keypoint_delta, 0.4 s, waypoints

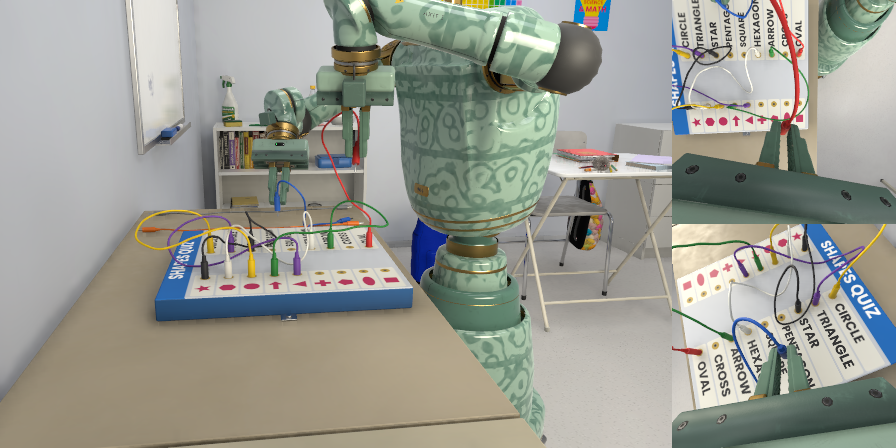R -113 243 1091, -3 81 -58, -100 0 4, 10. L 32 114 868, 3 97 22, 99 0 -11, 11. Base. Camera 359, 0 26 97, 100 -1 0

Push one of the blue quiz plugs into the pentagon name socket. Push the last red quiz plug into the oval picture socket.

R514545441461477473482477478 L561590427461475569482475554 B500500500
